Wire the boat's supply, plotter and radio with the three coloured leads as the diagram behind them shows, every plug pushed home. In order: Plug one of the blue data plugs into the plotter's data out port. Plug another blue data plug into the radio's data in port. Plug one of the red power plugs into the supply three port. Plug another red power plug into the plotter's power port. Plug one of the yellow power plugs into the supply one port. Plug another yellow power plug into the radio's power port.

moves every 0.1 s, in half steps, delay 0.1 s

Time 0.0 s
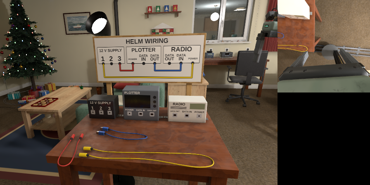C517 R617524409494600506600506502110e652455321

hold
B503500500
B512500500
B524500500
B536500500
B546500500
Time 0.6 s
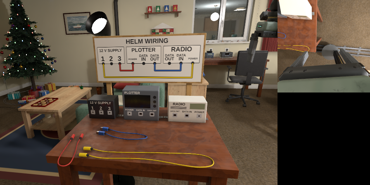C517 R610524410494600506600506502110e647455322

B553500500
B559500500
B562501500
B563501500
B562500500
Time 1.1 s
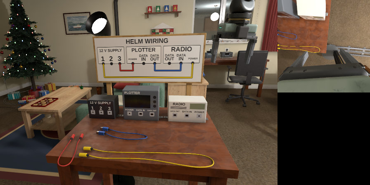C517 R578524414494600506600506502110e617455326

B559500500
B553500500
B545500500
B535500500
B525500500
